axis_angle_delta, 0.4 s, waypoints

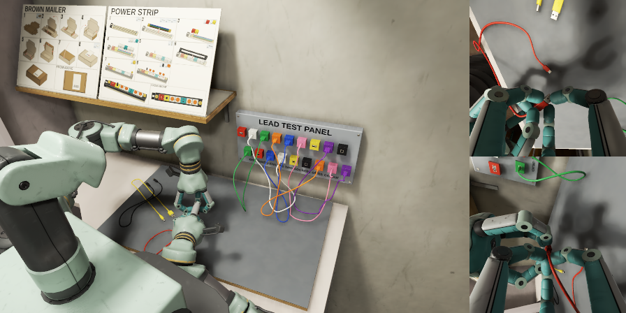R 442 185 117, 81 51 -27, -39 16 -91, 1, tips 0 -11 132, 5 9 131, -5 1 128. L 459 193 110, -7 -5 -100, 85 53 -9, 14, tips 0 13 131, 14 -7 131, -16 -6 132. Base. Camera -52 -350 799, 66 50 -56, 57 -82 -6

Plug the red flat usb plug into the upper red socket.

right position: 0.0 0.0 0.0; gripper: 0.0; thumb: 0.0 0.4 -0.3; index: 0.1 -0.7 -0.1; middle: 0.1 0.1 0.0
left position: 0.0 0.0 0.0; rotation: -0.62 -0.70 -0.35 0.1; gripper: 0.0; thumb: 0.0 0.0 -0.1; index: -0.4 0.1 -0.2; middle: 0.6 0.1 -0.3
base: 0.0 0.0 0.0
